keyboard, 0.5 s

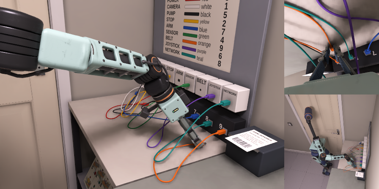R 173 381 671, 57 82 10, -17 0 99, 18. Base. Camera 405, 0 33 94, 100 -1 0

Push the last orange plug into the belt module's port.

> x18
